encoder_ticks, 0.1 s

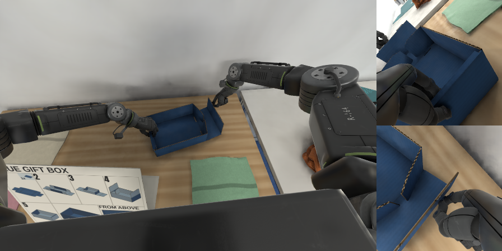R joints 83 33 -113 60 115 -61 6, 548 -208 92, -63 6 -77, 74 32 -58, 0, tips 28 66 79, 24 93 102, 4 34 54, -8 32 50, -18 31 46. L joints 78 46 -112 95 113 -34 -59, 459 132 63, 0 1 -100, -6 100 1, 3, tips 13 -32 104, 18 -48 105, 3 -47 105, -10 -45 101, -23 -43 91. Torso joints 772. Base. Head -6 57. Camera 122 -8 648, 54 -5 -84, -10 -99 0
2995,2421,758,2734,3356,1352,2120,0,28,66,79,24,93,102,4,34,54,-8,32,50,-18,31,46,2930,2575,774,3127,3335,1664,1382,3,13,-32,104,18,-48,105,3,-47,105,-10,-45,101,-23,-43,91,772,0,0,2048,1982,2700

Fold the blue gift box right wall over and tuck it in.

3025,2430,741,2783,3362,1368,2150,0,27,66,80,28,95,101,4,34,54,-8,32,49,-18,31,47,2925,2571,774,3120,3337,1664,1375,0,11,-66,84,16,-24,92,4,-39,101,-9,-41,99,-22,-42,91,771,0,0,2048,1983,2700
